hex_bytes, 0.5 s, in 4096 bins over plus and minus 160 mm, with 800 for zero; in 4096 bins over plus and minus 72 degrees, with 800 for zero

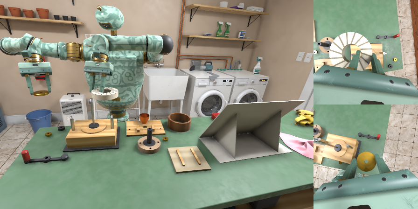R -493 247 673, 28 87 -40, -81 -1 -58, 53. L -247 230 666, -4 90 -44, -100 -1 8, 32. Base. Camera 493, 2 39 92, 100 -6 0

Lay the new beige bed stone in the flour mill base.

7FF8058018008008009B96CDB8F8D47F67F8820FFF800800800
